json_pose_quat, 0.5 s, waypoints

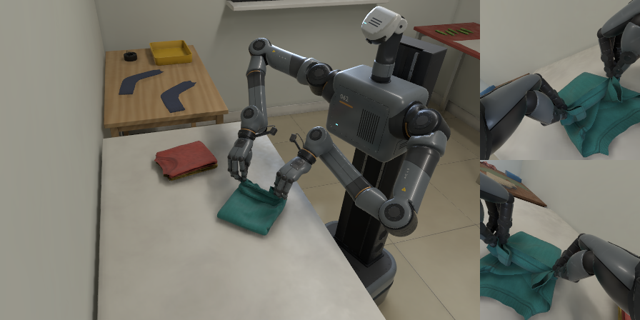R 492 -160 858, 15 28 -95, 90 35 25, 0, tips 15 41 124, 24 48 124, 6 51 125, -13 48 121. L 440 -29 856, 29 -8 -95, -93 -25 -26, 0, tips 16 -37 124, 24 -50 125, 6 -50 125, -13 -48 121. Base. Camera 1124 664 1671, -49 -65 -58, -81 59 2
{"right": {"position": [0.492, -0.160, 0.858], "rotation": [0.014, -0.544, -0.823, -0.163], "gripper": 0.000, "thumb": [0.015, 0.041, 0.124], "index": [0.024, 0.048, 0.124], "middle": [0.006, 0.051, 0.125], "ring": [-0.013, 0.048, 0.121]}, "left": {"position": [0.440, -0.029, 0.856], "rotation": [0.058, -0.777, 0.610, -0.143], "gripper": 0.000, "thumb": [0.016, -0.037, 0.124], "index": [0.024, -0.050, 0.125], "middle": [0.006, -0.050, 0.125], "ring": [-0.013, -0.048, 0.121]}, "base": [0.000, 0.000, 0.000]}

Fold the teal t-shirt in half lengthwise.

{"right": {"position": [0.476, -0.168, 0.838], "rotation": [0.002, -0.541, -0.820, -0.185], "gripper": 0.001, "thumb": [0.018, 0.058, 0.119], "index": [0.023, 0.041, 0.121], "middle": [0.006, 0.046, 0.123]}, "left": {"position": [0.424, -0.037, 0.836], "rotation": [0.078, -0.773, 0.610, -0.156], "thumb": [0.018, -0.054, 0.119], "index": [0.023, -0.040, 0.121], "middle": [0.006, -0.046, 0.123], "ring": [-0.012, -0.048, 0.121]}, "base": [0.000, 0.000, 0.001]}
